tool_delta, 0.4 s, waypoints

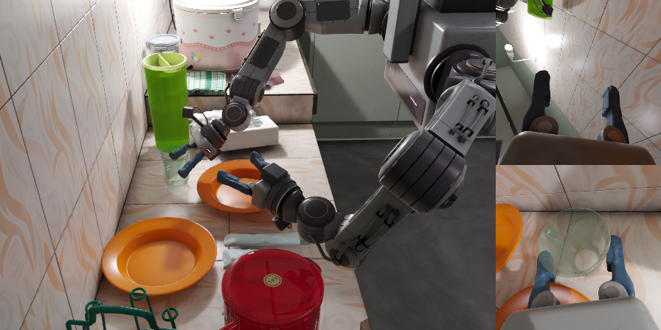R -169 638 1024, -78 54 -31, -37 0 93, 72. L -17 495 776, -72 -14 68, -69 0 -72, 72. Base. Camera 1414, 0 53 85, 100 0 0

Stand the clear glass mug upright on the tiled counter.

R511500417 L500500500 B500500500
